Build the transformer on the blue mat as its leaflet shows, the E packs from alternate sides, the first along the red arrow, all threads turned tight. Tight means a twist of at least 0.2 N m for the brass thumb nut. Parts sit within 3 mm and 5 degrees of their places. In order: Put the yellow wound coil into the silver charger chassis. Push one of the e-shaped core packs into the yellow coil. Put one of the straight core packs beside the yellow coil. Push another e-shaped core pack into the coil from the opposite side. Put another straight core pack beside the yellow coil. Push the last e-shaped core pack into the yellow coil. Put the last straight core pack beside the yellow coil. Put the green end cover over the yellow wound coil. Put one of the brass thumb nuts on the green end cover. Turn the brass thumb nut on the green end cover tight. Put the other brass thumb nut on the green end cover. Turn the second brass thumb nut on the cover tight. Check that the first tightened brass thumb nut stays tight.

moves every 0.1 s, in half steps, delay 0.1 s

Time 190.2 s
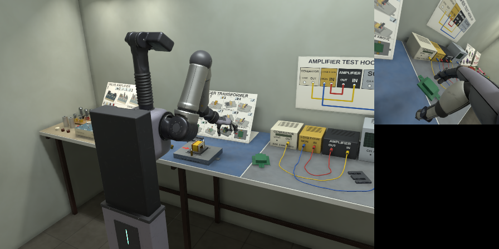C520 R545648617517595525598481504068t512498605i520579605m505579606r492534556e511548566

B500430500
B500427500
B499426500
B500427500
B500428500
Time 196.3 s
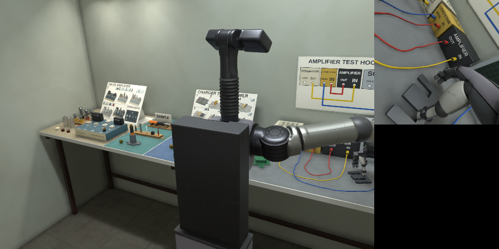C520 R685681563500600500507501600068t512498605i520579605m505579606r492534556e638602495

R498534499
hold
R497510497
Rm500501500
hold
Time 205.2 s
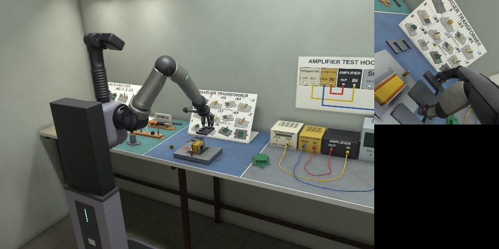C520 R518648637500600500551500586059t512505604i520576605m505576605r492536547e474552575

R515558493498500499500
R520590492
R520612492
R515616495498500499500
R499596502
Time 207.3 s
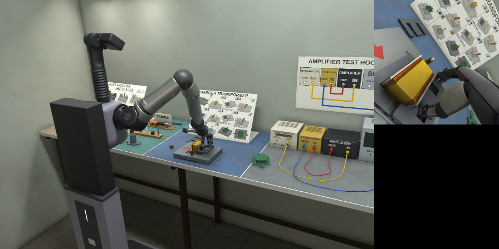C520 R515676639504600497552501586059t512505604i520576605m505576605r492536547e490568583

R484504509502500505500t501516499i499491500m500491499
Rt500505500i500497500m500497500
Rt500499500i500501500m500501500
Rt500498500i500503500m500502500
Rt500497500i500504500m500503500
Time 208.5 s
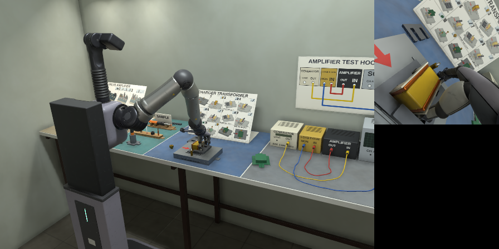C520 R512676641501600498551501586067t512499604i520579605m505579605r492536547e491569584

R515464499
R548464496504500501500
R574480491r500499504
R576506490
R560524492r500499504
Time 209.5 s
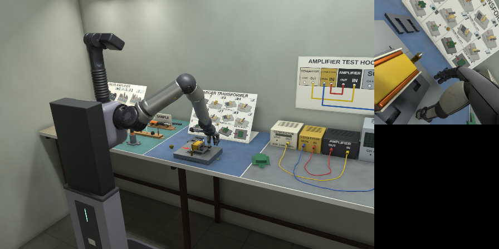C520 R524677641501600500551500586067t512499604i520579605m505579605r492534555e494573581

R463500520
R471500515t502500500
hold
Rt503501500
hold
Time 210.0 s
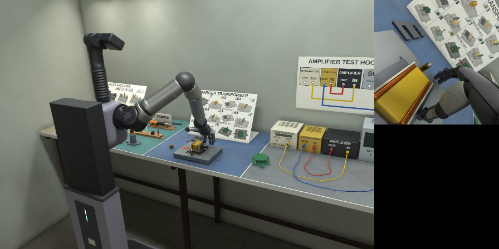C520 R518677644501600499551500586068t511499604i520579605m505579605r492534555e493572585

R497498501
Rt502500501
R501486496
R508466490502498501500
R507444481503492497500t502501500
R497428473505482491500t500501500
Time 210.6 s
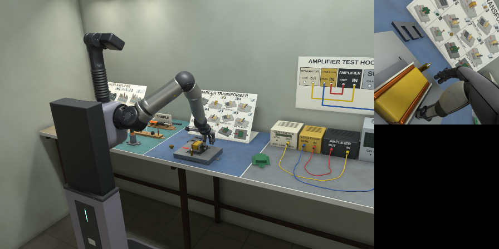C520 R519675644500600500551500586067t513499605i520579605m505579605r492534555e492570584

R485426467507474488500t499500499
R477432464508466484500
R478450468507468486500
R484472479e486496450
R493488491502490494500e491494484
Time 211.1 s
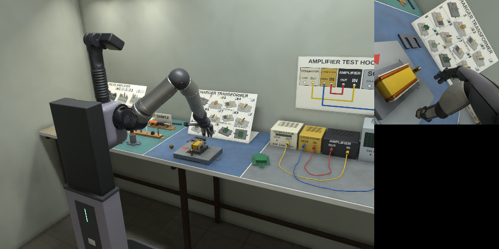C520 R518663639507600505538493592067t513500604i520579605m505579605r492534555e487565568

Re493490506
Re495490513
Re496490518
Re494488521
Re493486525
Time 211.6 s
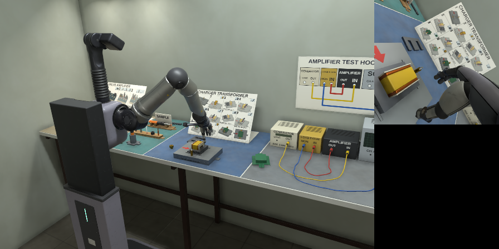C520 R516661637510599507531490595067t513500604i520579605m505579605r492534555e485563568

Re490482533
Re487478542
Re480474559
Re471470579
Re463470599
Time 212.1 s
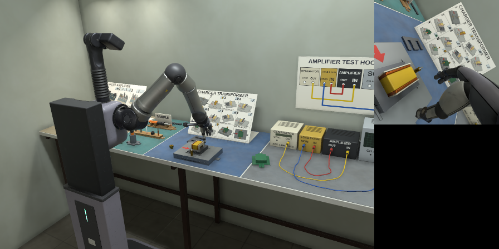C520 R517661637510599507531490595067t513500604i520579605m505579605r492534555e483559575

Re456474620
Re449484632
R498498499e444498641
Re440516644
Re439532642
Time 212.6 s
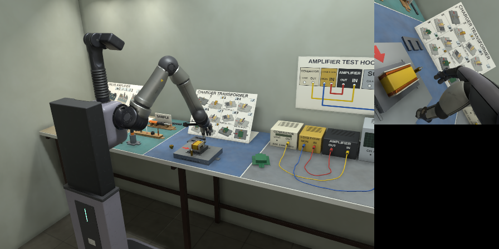C520 R516661637510599507531491595067t513500604i520579605m505579605r492534555e474555598

R496496500t500505500i500496500m500496500e441544632
R490486492502488494500t500514500i500488500m500488500e453532587
R482470479505476487500t500514500i500487500m500488500e469508538
R476458466507466481500t500513500i500488500m500488500
R472452460508462479500t500501500i500498500m500498500
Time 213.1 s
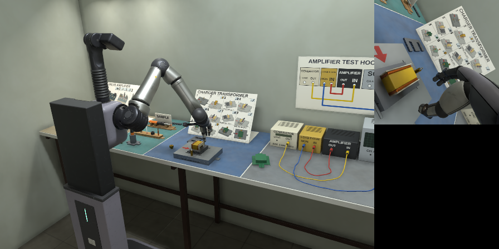C520 R516659636512599508526489596047t513510604i520570605m505570605r492534555e463560621

R472454460506462479500t500506500i499497500m500497500r500500499
R473454462504462478500t499502500i500495500m500495500r500501500
R478460468503468480500t500503500i500495500m500495500
R482468474502474484500t500503500i500496500m500495500r500500501
R487480484502484490500t500507499i500497499m500497499r500500499
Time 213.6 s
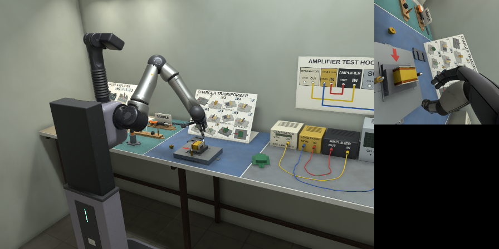C520 R511650628524596516498483599033t513516604i520561605m505562605r492534555e460555616

R492490493t500501500i500499500m500499500r500499500
Rt500503500i500497500m500498500
Rt501509498i499494499m500494499r500500498
Rt500499500i500501500m500500501r500501500
Ri500502500m500502500r500500501
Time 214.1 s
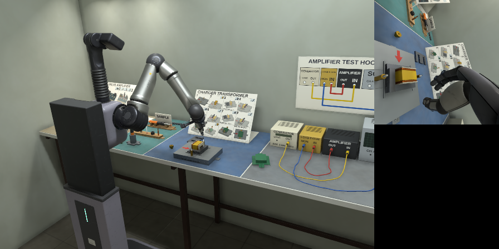C520 R510648626526595519491483598026t513520604i520558605m505559605r492533555e460554614

B501501501
B504504505
B508509511
B513515518
B518520524
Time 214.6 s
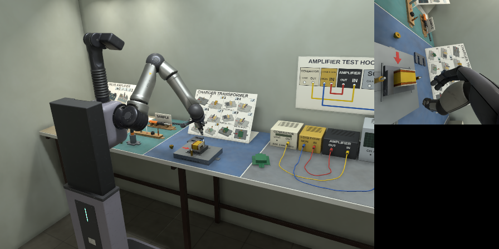C520 R509648629526595520489483598028t513519604i520559605m505560605r492533556e459554617

B522526531
B526531536
B530535542
B534539547
B536544552
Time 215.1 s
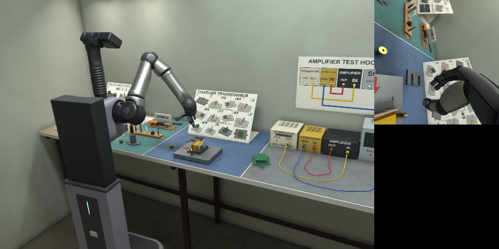C520 R497648660524595522478483596028t513519604i520559605m505560605r492533556e448553642

B539548556
B541551559
B544553562
B545555565
B547557568
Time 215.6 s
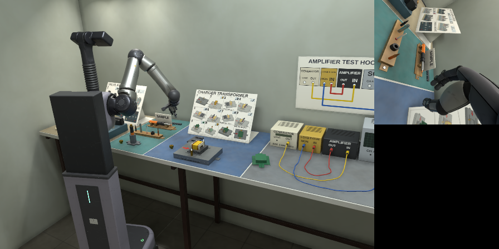C520 R467648710519595526459483590028t513519604i520559605m505560605r492533556e423553682

B547559569
B548560569
B548560569
B548559569
B547558568
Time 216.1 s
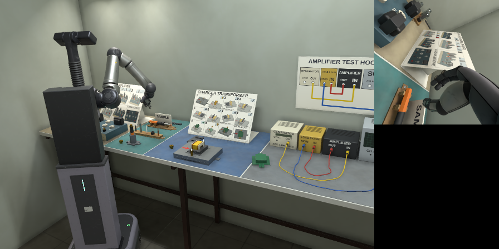C520 R424648757512595530440483579028t513519604i520559605m505560605r492533556e383554723

B545556566
B544554563
B542552560
B540549557
B537545553
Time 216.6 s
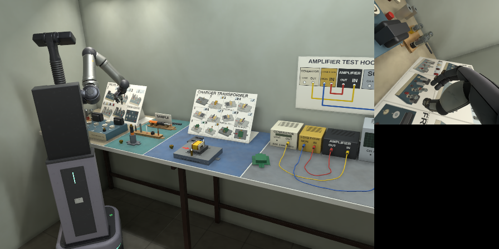C520 R367648794505595532424483562028t513519604i520559605m505560605r492533556e336554752

B534540549
B531536544
B527532538
B523527532
B519522526
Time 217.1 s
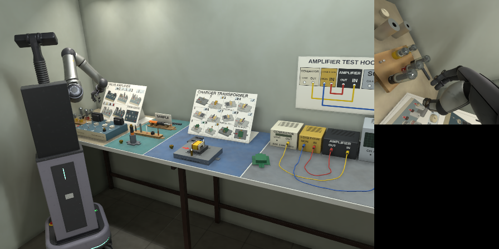C520 R317648814499595532413483547028t513519604i520559605m505560605r492533556e299554765

B515517520
B510511514
B505505507
hold
hold
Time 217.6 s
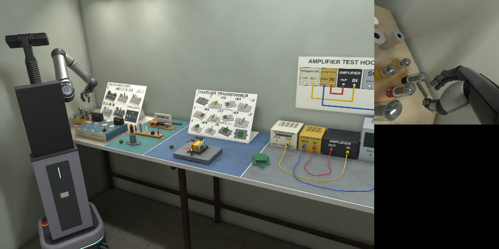C520 R298648818497595532410483541028t513519604i520559605m505560605r492533556e284554769

hold
hold
R495498502
R488498521496500499500
R479498546492500499500
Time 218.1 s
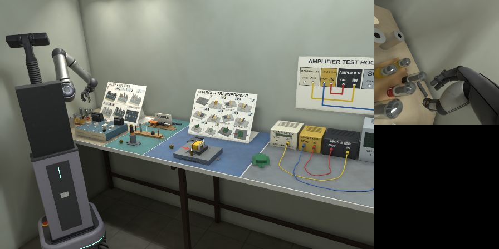C520 R299648818497595532410483541028t513519604i520559605m505560605r492533556e284554769

R468498576484498498500
R458498597480498497500
R450498612478498496500
R447498619478498496500
R447498621477498498500
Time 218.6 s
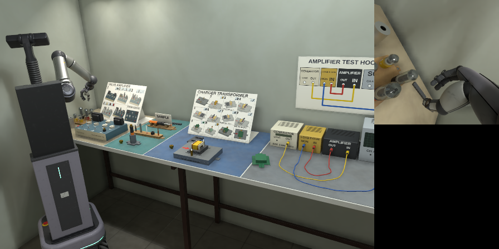C520 R293648833498598522410489541028t513519604i520559605m505560605r492533556e281559773

R447500621477498498500
R448512617477498498500
R451526610480498497500
R459550587484498498500
R470572564487500500500
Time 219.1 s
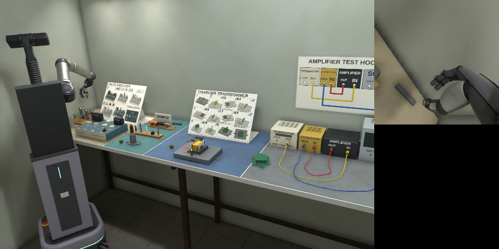C520 R282649856500600505409497541028t513519604i520559605m505560605r492533556e280574786

R484590537
R494596517
R499588504
R499572497
R499546497
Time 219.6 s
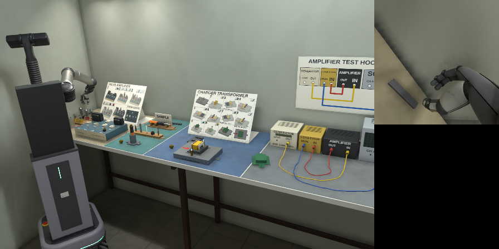C520 R279666865500600499409500541028t513519604i520559605m505560605r492533556e283591794

hold
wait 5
R501496498
hold
hold
R500520494
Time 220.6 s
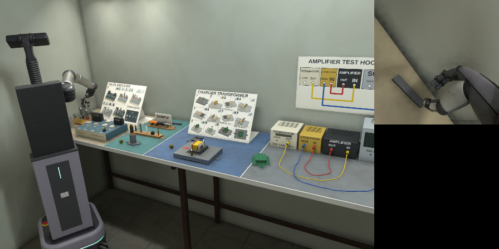C520 R279672865500600500409500541028t513519604i520559605m505560605r492533556e283594795

R501544492
R501560492
R500560494
R500554496
R499546497
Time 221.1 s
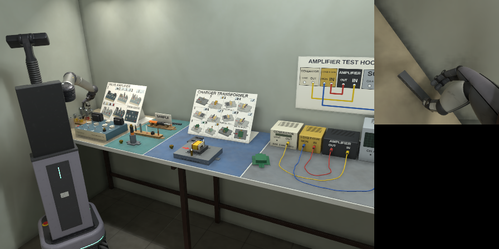C520 R279680864500600500409500541028t513519604i520559605m505560605r492533556e284599796

R499530497
hold
hold
hold
Rt500504500i500497500m500497500
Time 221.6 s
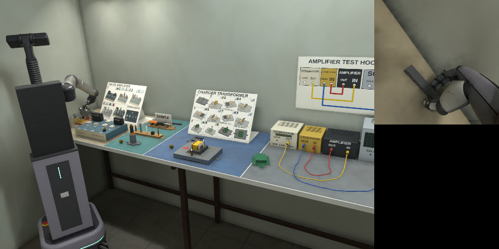C520 R279686864500600500409500541028t513519604i520559605m505560605r492533556e285604797

Ri500496500m500496500
Rt500504500m500496500
Rt500504500i500496500m500496500
Ri500496500m500496500
Rt500503500m500496500
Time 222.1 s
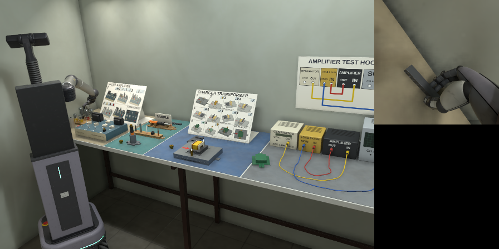C520 R279687864500600500409500541018t513524604i520554605m505555605r492533556e285604797

Rt500503500i500496500m500496500
Rt500503500i500496500m500496500
Rt500499500i500501500m501500500
Rt500507498i499498499m500498499r500500499
Rt501515495i499494498m500495497r500500497
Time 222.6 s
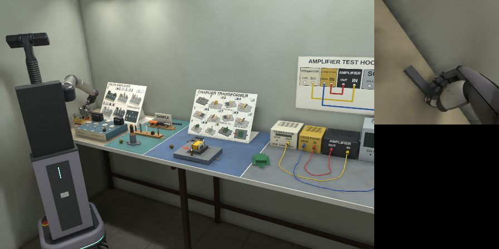C520 R279686864500600500409500541014t513525605i520552605m506552605r492533556e285604797

Rt502520493i499491497m499492496
Rt502518494
Ri499491497m499491496r500500498
Rr500500498
Ri498491497r500500498
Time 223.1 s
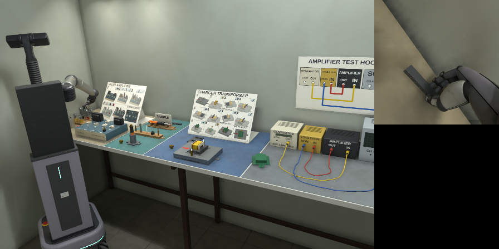C520 R279687864500600500409500541011t513527604i520551605m505551605r492534552e285604797

Rr500500498
hold
Rr500500498
R499496497
R499492497
R499476497r500501498
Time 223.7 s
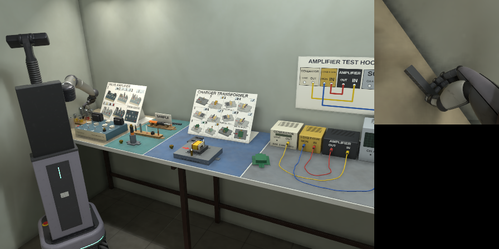C520 R279687864500600500409500541011t513527604i519551605m505551605r492534549e285604797

R499450497
R499422497
R499400497
R501386498r500501499
R499380497
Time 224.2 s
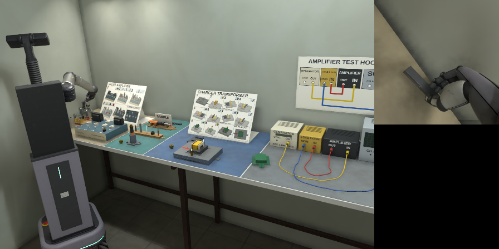C520 R279679864500600500409500541011t513527604i519551605m505551605r492535547e283597796

R500378494500498500500
R499378485500494500500
R501394468498484499500
R501418445498472499500
R502448426498460499500e495446473
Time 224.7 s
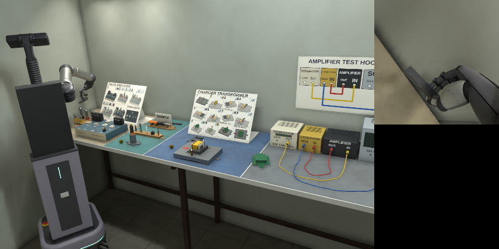C520 R279653863500600500407500538011t513527604i519551605m505551605r492535547e281583791

R501470415496454499500e493452472
R501484411496450499500
R502490409496450499500
R500492408496450499500
R500492408496450499500
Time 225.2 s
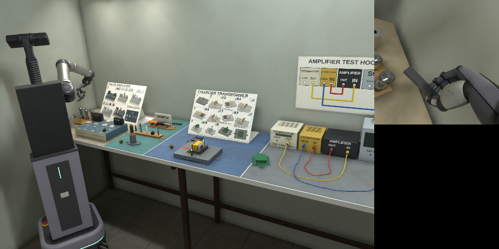C520 R279647847501600499400501509011t513527604i519551605m505551605r492535547e279573785

R499492410496450500500
R501494411496450500500
R501494411496452500500
R501494411496452500500
R500492419496456500500
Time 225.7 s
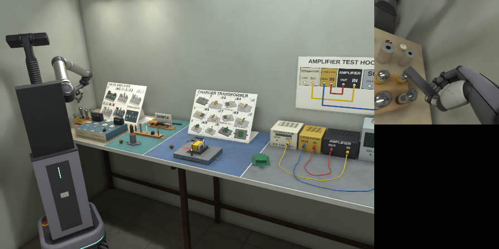C520 R280646829502600497403501474011t513527604i519551605m505551605r492535547e275567780

R502494432497464501500
R501494451498474499500
hold
hold
hold
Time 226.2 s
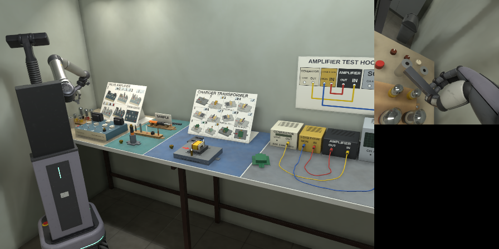C520 R280645817503600496412501452011t513527604i519551605m505551605r492535547e272564775

hold
hold
R499498497 B497497496
B493492490
B488486481
R506498496499500502500t501518493m500492497r500501500 B483480474
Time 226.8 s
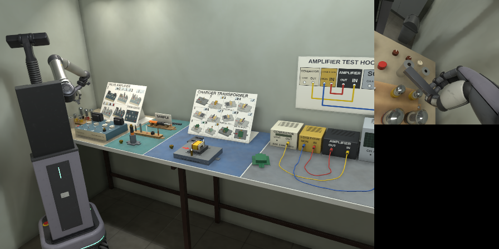C520 R283645816503600496412501453011t513527604i519551605m505551605r492535547e275564774

B477474466
B472469459
B468465453
B464461447
B460457442
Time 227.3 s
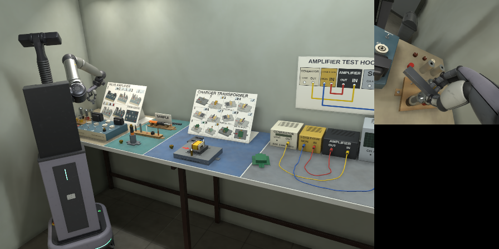C520 R317645809502600495407500464011t512528604i519551605m505551605r492536547e303564769

B456453437
B453450433
B451449429
B449448427
B448447426
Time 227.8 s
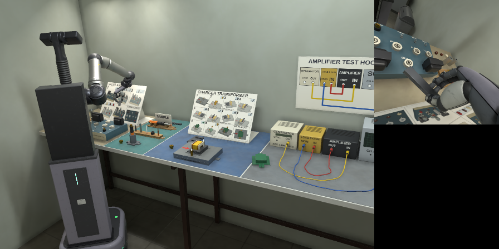C520 R374645787501600495401500487011t512528604i519551605m505551605r492536547e351564751

B448445425
B448446425
B449447426
B450448429
B452450431
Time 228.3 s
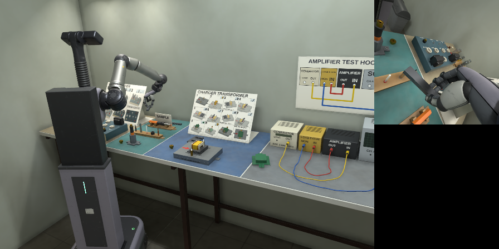C520 R432645745499600495401500513011t512528604i519551605m505551605r492536547e400564717

B454452435
B458455439
B462459444
B466463449
B470467456
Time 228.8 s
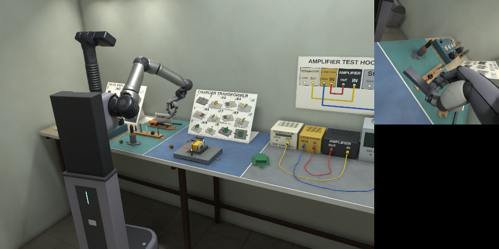C520 R471645698498600495407500536011t512528604i519551605m505551605r492536547e434564677

B475472463
B480478470
B485483477
B490488485
B495494493
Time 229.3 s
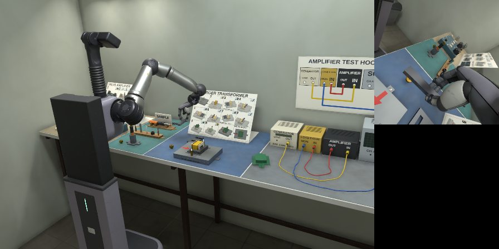C520 R488645668497600496412500547011t512528604i519551605m505551605r492536547e448564653

hold
hold
hold
hold
hold
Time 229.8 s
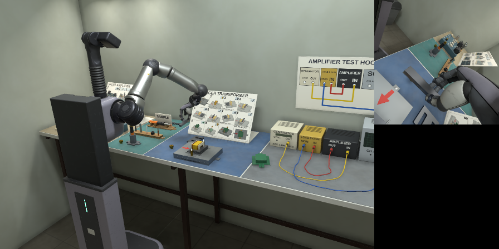C520 R489645666498600495412500548011t512528604i519551605m505551605r492536547e449564650

hold
hold
R506516496
R519538490500502500500
R532566482
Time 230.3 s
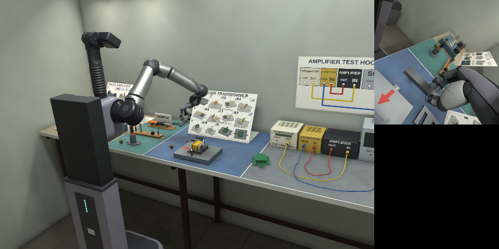C520 R489645665497600495412500548011t512528604i519551605m505551605r492536547e450564650

R542584477500504500500
R548592475
R548592475499504497500
R540578479499504497500t502517494
R530562483
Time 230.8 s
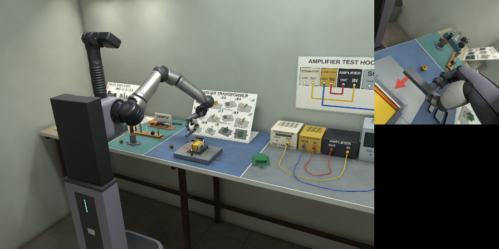C520 R498661661497600495413500550011t512528604i519551605m505551605r492536547e462574651

R517536489
hold
R501504498
hold
hold
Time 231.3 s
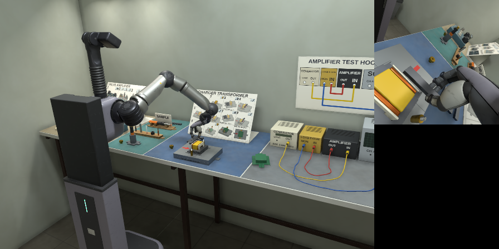C520 R502670659498600495414501551011t513528604i519551605m505551605r492536547e467581651

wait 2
R499506497502502501500
R501516496
R505526493501502503500
R507528494501502503500
R503526497
